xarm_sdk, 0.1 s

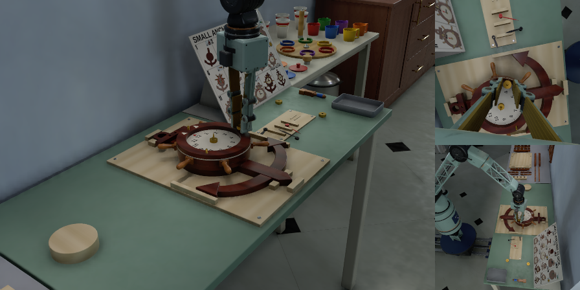R 856 -113 94, 0 0 -100, -94 33 0, 31. Base. Camera 175 898 657, 53 -71 -46, -80 -60 -1
arm.set_servo_cartesian([855.5, -113.0, 94.0, -179.9, -0.1, -109.2])
arm.set_gripper_position(151)
base.move(0.0, 0.0, 0.0)

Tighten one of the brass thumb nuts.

arm.set_servo_cartesian([855.6, -113.2, 94.0, -179.9, -0.1, -89.7])
arm.set_gripper_position(149)
base.move(-0.1, 0.0, 0.0)
